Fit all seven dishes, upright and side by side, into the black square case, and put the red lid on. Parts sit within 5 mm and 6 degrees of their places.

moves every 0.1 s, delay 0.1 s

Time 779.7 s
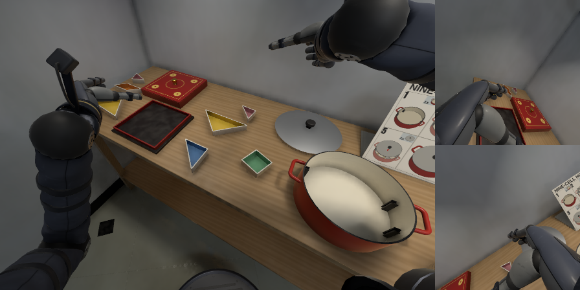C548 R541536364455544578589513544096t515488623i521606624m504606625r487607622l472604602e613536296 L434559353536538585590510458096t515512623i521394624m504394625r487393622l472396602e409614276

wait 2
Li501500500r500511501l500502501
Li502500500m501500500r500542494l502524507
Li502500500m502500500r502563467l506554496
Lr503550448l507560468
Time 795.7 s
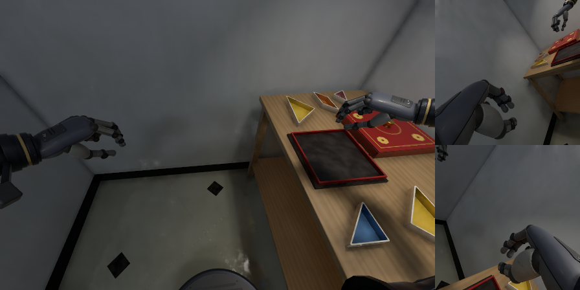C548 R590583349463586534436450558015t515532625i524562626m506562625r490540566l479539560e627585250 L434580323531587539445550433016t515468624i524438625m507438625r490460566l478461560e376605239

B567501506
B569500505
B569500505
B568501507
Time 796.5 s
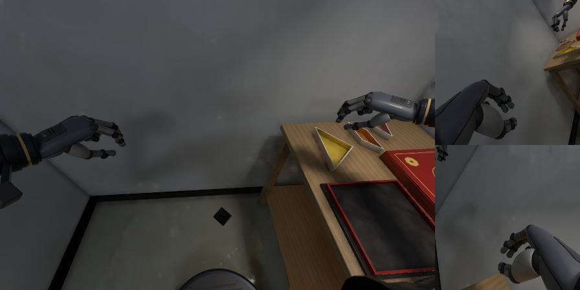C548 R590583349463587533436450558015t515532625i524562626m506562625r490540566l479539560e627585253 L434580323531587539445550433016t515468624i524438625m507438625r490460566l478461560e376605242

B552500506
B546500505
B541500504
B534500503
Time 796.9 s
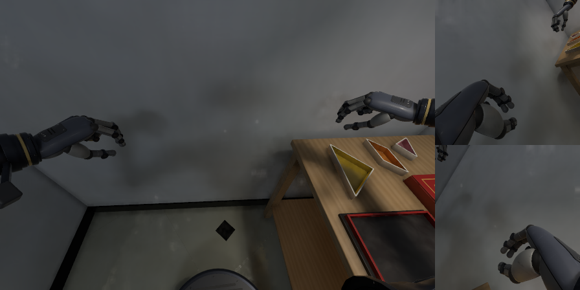C548 R590583349463587533436450558015t515532625i524562626m506562625r490540566l479539560e627585251 L434580323531587539445550433016t515468624i524438625m507438625r490460566l478461560e376605241

B526500503
B518500502
B510500501
B503500499
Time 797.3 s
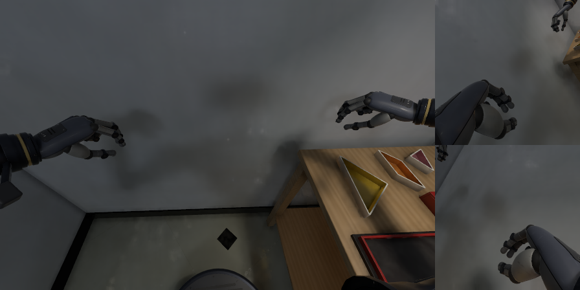C548 R590583349463587533436450558015t515532625i524562626m506562625r490540566l479539560e627585249 L434580323531587539445550433016t515468624i524438625m507438625r490460566l478461560e377605238

B500500495
B500500488
B500500481
B500500474
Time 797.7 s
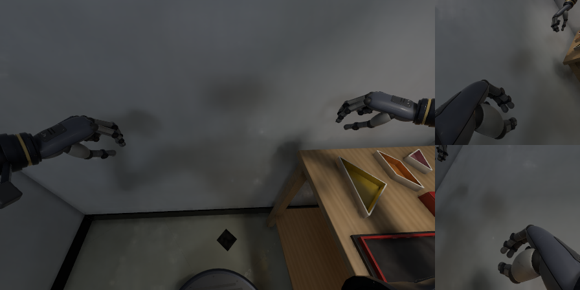C548 R590583349463587533436450558015t515532625i524562626m506562625r490540566l479539560e628585249 L434580323531587539445550433016t515468624i524438625m507438625r490460566l478461560e377605240

R501500499 L501500500 B500500468
B500500462
B500500457
B500500452
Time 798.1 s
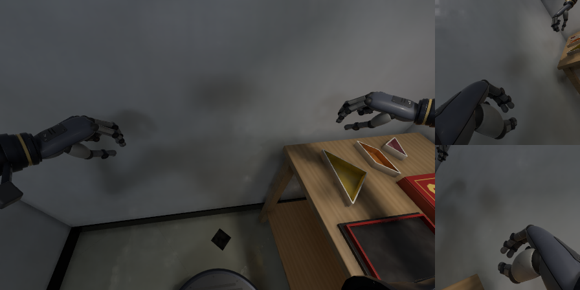C548 R590583349463587533436450558015t515532625i524562626m506562625r490540566l479539560e627585249 L434580323531587539445550433016t515468624i524438625m507438625r490460566l478461560e377605239

L500500501 B500500447
R501500500 B500500441
L501500500 B500500436
R501500499 B500500433
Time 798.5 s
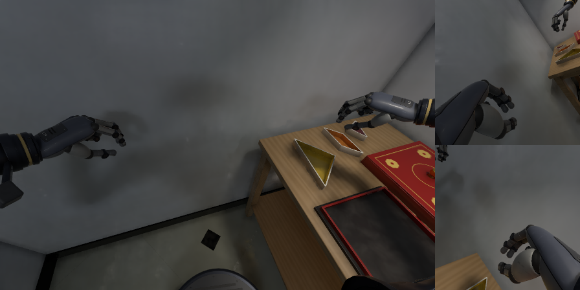C548 R590583349463587533436450558015t515532625i524562626m506562625r490540566l479539560e628585246 L434580324531587539445550433016t515468624i524438625m507438625r490460566l478461560e377605242

B500500430
B500500426
B500500423
B500500421
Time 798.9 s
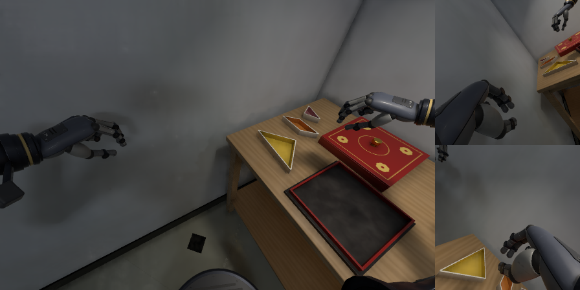C548 R590583349463587533436450558015t515532625i524562626m506562625r490540566l479539560e627585249 L434580324531587539445550433016t515468624i524438625m507438625r490460566l478461560e377605239

B500500419
B499500418
B499500417
B500500417
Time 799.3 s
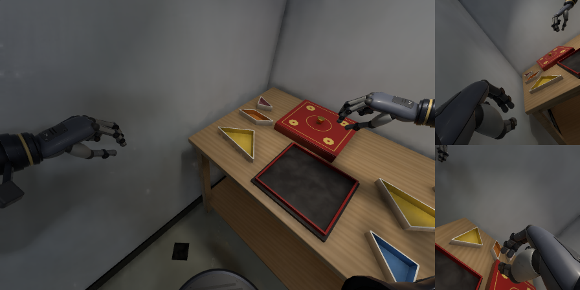C548 R590583349463587533436450558015t515532625i524562626m506562625r490540566l479539560e628585245 L434580324531587539445550433016t515468624i524438625m507438625r490460566l478461560e377605243

B501500418
B500500419
B500500420
L500499499 B500500422
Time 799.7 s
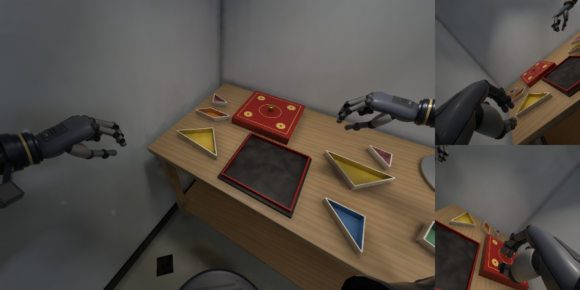C548 R590583349463587533436450558015t515532625i524562626m506562625r490540566l479539560e628585245 L434580324531587539445550433016t515468624i524438625m507438625r490460566l478461560e377605243

B500500425
B500500428
B500500431
B500500435
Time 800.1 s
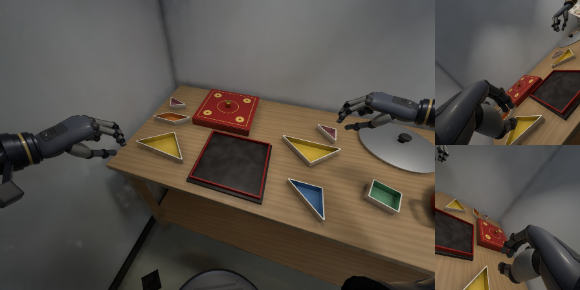C548 R590583349463587533436450558015t515532625i524562626m506562625r490540566l479539560e628585246 L434580324531587539445550433016t515468624i524438625m507438625r490460566l478461560e377605242

B500500440
B500500445
B500500450
R499500500 B500500455
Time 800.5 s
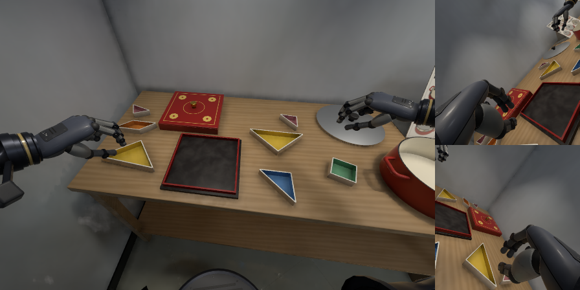C548 R590583349463586533436450558015t515532625i524562626m506562625r490540566l479539560e627585249 L434580324531587539445550433016t515468624i524438625m507438625r490460566l478461560e376605239

B500500461
L499500499 B500500467
R499499501 B500500474
B500500480
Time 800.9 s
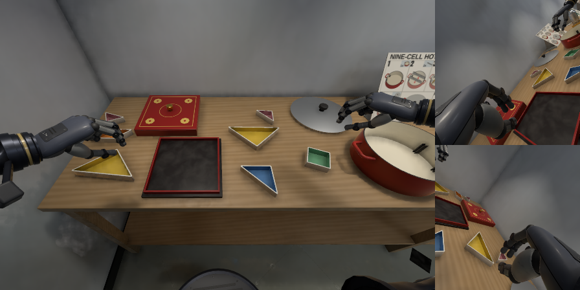C548 R590583349463587533436450558015t515532625i524562626m506562625r490540566l479539560e627585248 L434580323531587539445550433016t515468624i524438625m507438625r490460566l478461560e376605240

B500500486
R499500500 L499500500 B500500493
hold
hold
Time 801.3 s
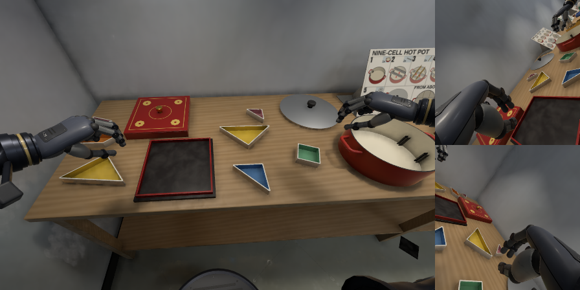C548 R590583349463587533436450558015t515532625i524562626m506562625r490540566l479539560e627585249 L434580323531587539445550433016t515468624i524438625m507438625r490460566l478461560e376605239

L493503501500498500500
L485507502500496500500
L476511504500494500500
L468514505500492500500
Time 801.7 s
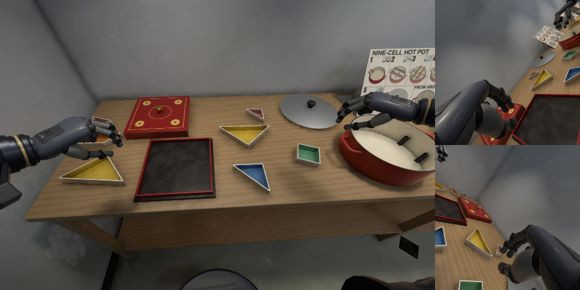C548 R590583349463587533436450558015t515532625i524562626m506562625r490540566l479539560e627585249 L431582324530587540447550431016t515468624i524438625m507438625r490460566l478461560e377605236

L462517506500489500500
L459519507500487500500
L458520507500486500500
R501500500 L460522507500486500500
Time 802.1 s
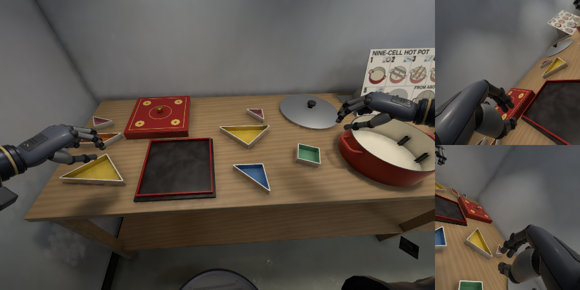C548 R590583349463587533436450558015t515532625i524562626m506562625r490540566l479539560e627585249 L412590327523586545461550423016t515468624i524438625m507438625r490460566l478461560e381610226

L462525507500486501500
L464529507500486501500e516513490
L469533506500486500500
L476537504500487500500
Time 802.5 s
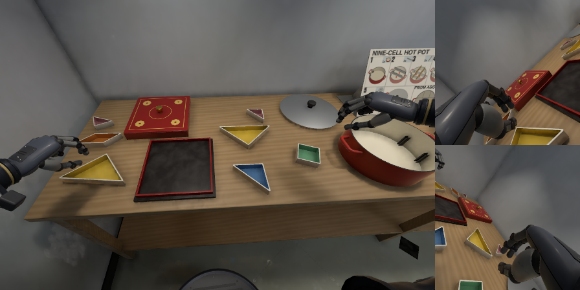C548 R590583349463587533436450558015t515532625i524562626m506562625r490540566l479539560e627585250 L395602331513586549478550416016t515468624i524438625m507438625r490460566l478461560e388616220

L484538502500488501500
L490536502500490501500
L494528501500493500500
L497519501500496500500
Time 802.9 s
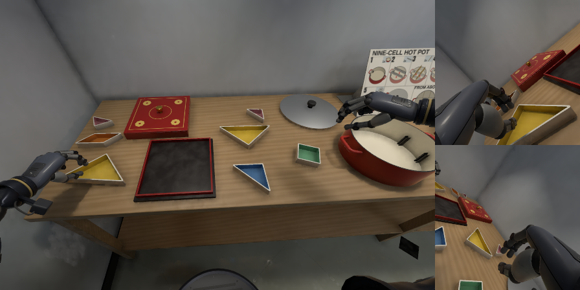C548 R590583349463587533436450558015t515532625i524562626m506562625r490540566l479539560e627585250 L388617332505586550491550414016t515468624i524438625m507438625r490460566l478461560e395620217

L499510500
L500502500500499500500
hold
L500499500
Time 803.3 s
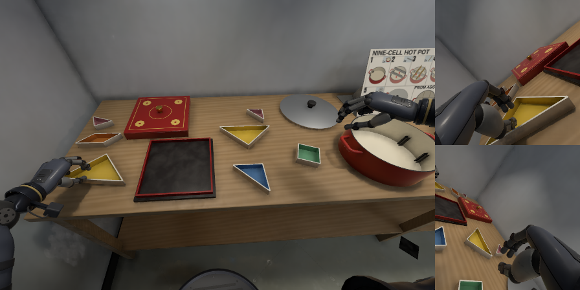C548 R590583349463587533436450558015t515532625i524562626m506562625r490540566l479539560e627585249 L387622332503586550495550414016t515468624i524438625m507438625r490460566l478461560e398622216

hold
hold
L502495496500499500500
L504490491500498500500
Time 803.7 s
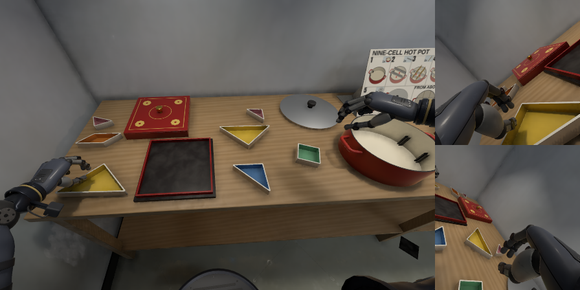C548 R590583349463587533436450558015t515532625i524562626m506562625r490540566l479539560e627585249 L387621332503586550495550414016t515468624i524438625m507438625r490460566l478461560e399622215

L507493484500497500500
L509499479499496500500
L508505482499497500500e518505484
L505509490500498501500
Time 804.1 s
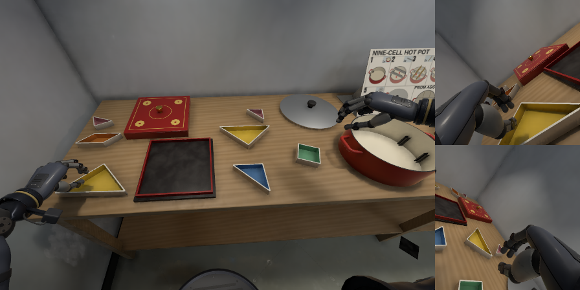C548 R590583349463587533436450558015t515532625i524562626m506562625r490540566l479539560e627585250 L390619325500587550499550413016t515468624i524438625m507438625r490460566l478461560e404623209

L502507496
hold
hold
hold
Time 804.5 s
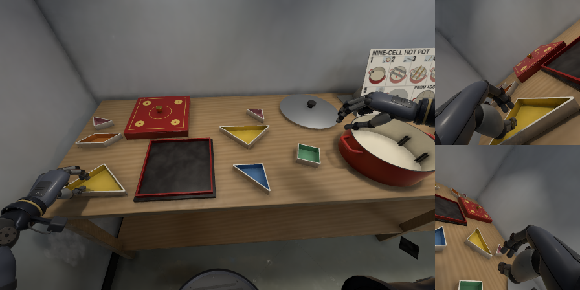C548 R590583349463587533436450558015t515532625i524562626m506562625r490540566l479539560e627585249 L391622323499587550500550413016t515468624i524438625m507438625r490460566l478461560e407624207

L500496499500500499500
L500492498
L502495496500499500500
L503500494500499500500
L502505494
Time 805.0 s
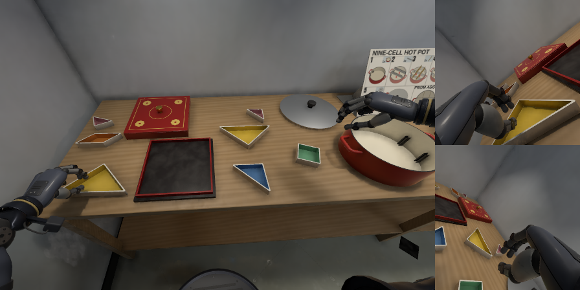C548 R590583349463587533436450558015t515532625i524562626m506562625r490540566l479539560e627585249 L391620322499587550501550413016t515468624i524438625m507438625r490460566l478461560e407624207

L501507497
hold
L500502500
hold
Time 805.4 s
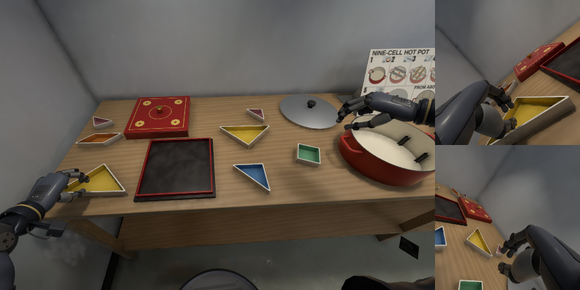C548 R590583349463587533436450558015t515532625i524562626m506562625r490540566l479539560e627585249 L392622320499587550501550413016t515468624i524438625m507438625r490460566l478461560e408624205

hold
L501508500500499500500
L501517500
L500519500
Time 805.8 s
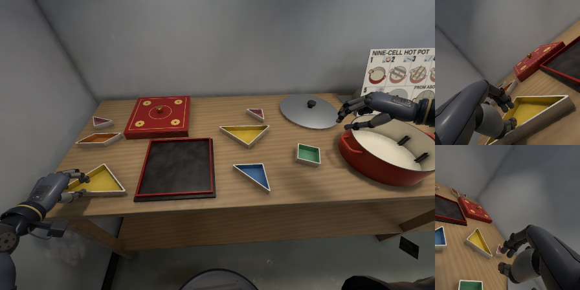C548 R590583349463587533436450558015t515532625i524562626m506562625r490540566l479539560e627585249 L392623320499587550502550413016t515468624i524438625m507438625r490460566l478461560e409624204

L500517500
L500515500
L500511500500499500500
hold
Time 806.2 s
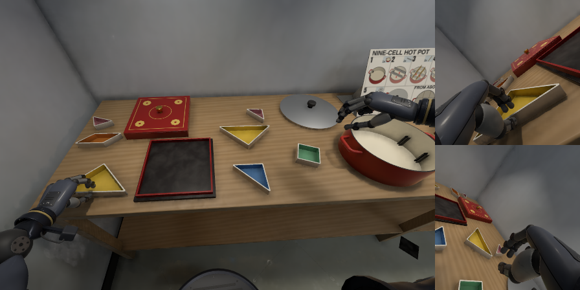C548 R590583349463587533436450558015t515532625i524562626m506562625r490540566l479539560e627585249 L392632320499587550502550413016t515468624i524438625m507438625r490460566l478461560e413625202

L500501500
hold
Lt500495500i500504500m500504500
hold
Lt500495500i500504500m500505500
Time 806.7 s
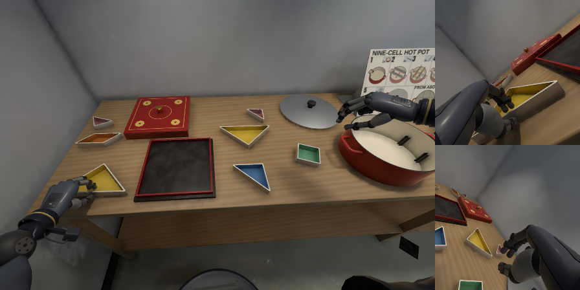C548 R590583349463587533436450558015t515532625i524562626m506562625r490540566l479539560e627585249 L392632320498587550503550413014t515467624i524439625m507438625r490460566l478461560e413625202

Lt500499500i500504500m500505500
Lt500501500i500504500m500505500
Li500505500m500505500
Li500505500m500505500
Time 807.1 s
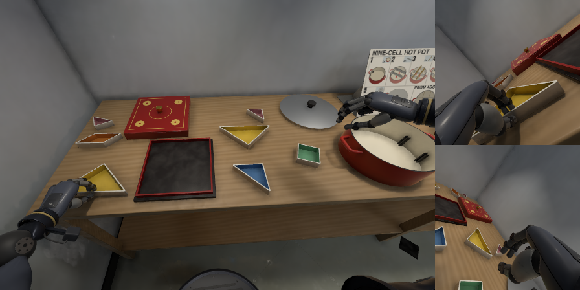C548 R590583349463587533436450558015t515532625i524562626m506562625r490540566l479539560e627585250 L392632320498587550503550413006t515465625i524444625m507445625r490460566l478461560e413625202

Lt500496499i500501500m500502499
Lt501488496i499503498m499504497r500499498l500500498
Lt502481493i498506496m499507495r500500497l501500497
L500498499t502480493i498508496m499509495r500500497
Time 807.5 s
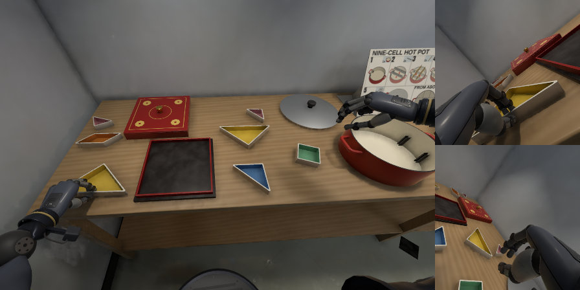C548 R590583349463587533436450558015t515532625i524562626m506562625r490540566l479539560e627585249 L392632320498587550503550413001t515463624i523447625m506447625r490460564l479461558e413625202

L500495500t502482493r500500497l501499497
L500490500t502483494r500500497
L500485500r500500497l500500498
L500480500r500500497l500500498
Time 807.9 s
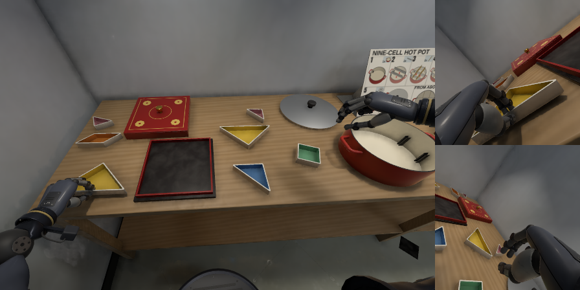C548 R590583349463587533436450558015t515532625i524562626m506562625r490540566l479539560e627585249 L392630320498587550503550413000t515462624i523447625m507447625r490460561l479460555e412625202

L500476500
L500477499r500499497l500499498
L500482499
L500489500e498501505
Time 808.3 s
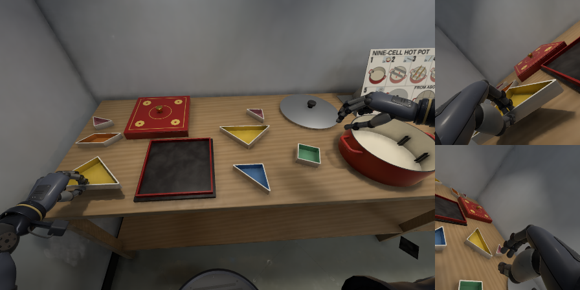C548 R590583349463587533436450558015t515532625i524562626m506562625r490540566l479539560e627585249 L392620320498587550503550413000t515462624i524447625m507447625r491459557l479460552e408624205

L500495500r499499499l500499499
hold
L500499500501500500500
Lt501483494r500499499
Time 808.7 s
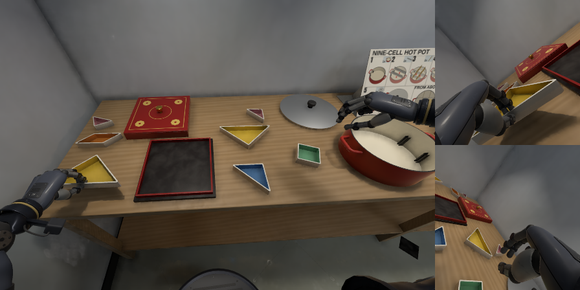C548 R590583349463587533436450558015t515532625i524562626m506562625r490540566l479539560e627585249 L392619320498587550503550413000t515462624i524447625m507447625r490458557l478459551e408624206

hold
L503497501500503500500
L507493505500508500500
L510490509501512500500
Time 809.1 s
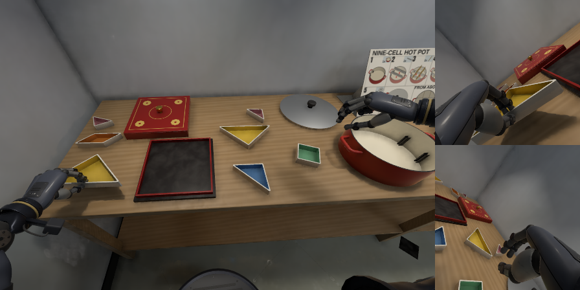C548 R590583349463587533436450558015t515532625i524562626m506562625r490540566l479539560e627585249 L393618321500587550500550413000t515462624i524447625m507447625r490458556l478459551e407624206

L512489510501515500500
L514489511501518500500
L514491511501518500500
L514493511500518500500
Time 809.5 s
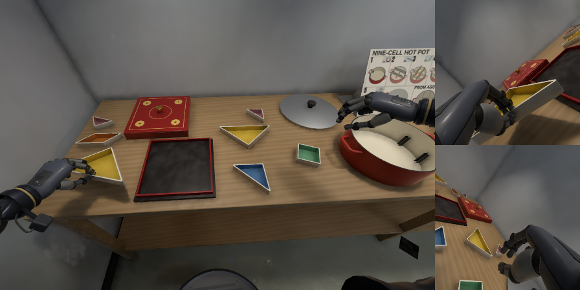C548 R590583349463587533436450558015t515532625i524562626m506562625r490540566l479539560e627585249 L399614325512586549479550416000t515462624i524447625m507447625r490458556l478459551e396619210

L514494511500518500500
L513495511501518500500
L513496511501518499500
L513497511501517499500
